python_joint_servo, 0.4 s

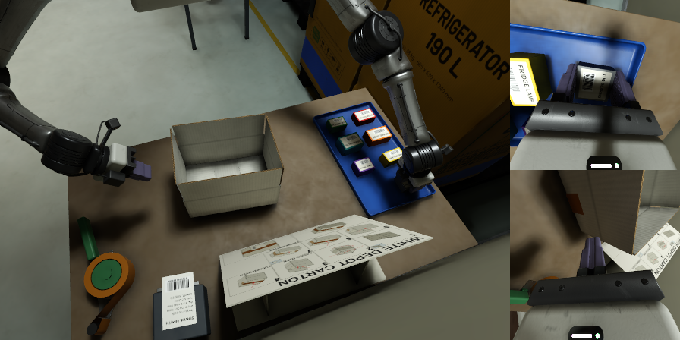R joints 17 57 -37 113 87 -60 38, 414 -237 186, 9 66 -74, 10 74 67, 0. L joints 56 32 -80 30 60 -61 -85, 602 512 29, 2 34 -94, 100 -5 0, 54. Torso joints 480. Base. Camera 820 -102 808, -46 18 -87, 33 94 2
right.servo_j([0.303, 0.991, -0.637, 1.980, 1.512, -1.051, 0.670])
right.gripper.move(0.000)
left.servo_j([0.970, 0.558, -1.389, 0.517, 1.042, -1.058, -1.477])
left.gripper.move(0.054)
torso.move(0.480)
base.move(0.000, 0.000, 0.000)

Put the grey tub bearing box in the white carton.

right.servo_j([0.305, 0.987, -0.639, 1.980, 1.509, -1.052, 0.673])
left.servo_j([1.001, 0.654, -1.407, 0.714, 1.027, -1.141, -1.393])
left.gripper.move(0.040)
